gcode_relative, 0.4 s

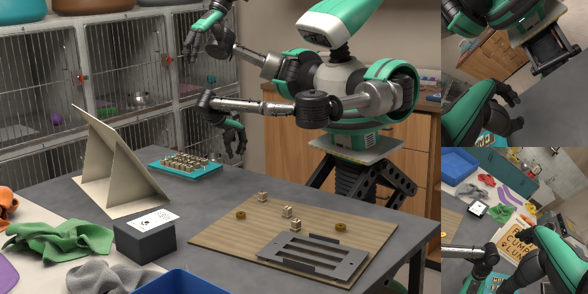R 480 -131 424, 0 0 -100, 100 0 0, 96, tips 15 -12 123, 21 106 124, 4 106 125, -13 107 122, -28 104 102. L 403 -128 101, -3 -3 -100, 97 22 -4, 25, tips 15 -27 124, 24 -67 125, 7 -67 126, -10 -40 66, -22 -39 60. Base. Camera 1343 1216 667, -52 -79 -32, -82 57 -6

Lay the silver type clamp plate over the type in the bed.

T2 G91 G1 X-0.1 Y0.3 Z0.1 A0.0 B0.0 C0.0 S24.9
M100 (base) -19.9 89.4 0.2
